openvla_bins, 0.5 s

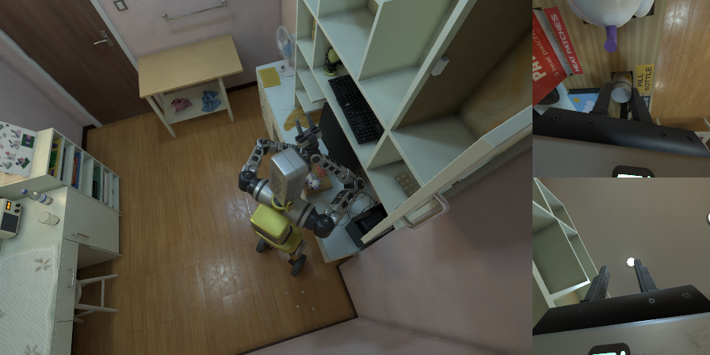R 156 -253 1060, -37 -71 -59, -84 53 -11, 44. L 281 -96 1750, 12 29 95, -99 0 12, 32. Base. Camera 1632, -8 -44 -89

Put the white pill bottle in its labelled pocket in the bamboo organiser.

128 128 128 128 128 128 103 129 131 133 128 128 128 101 128 128 128
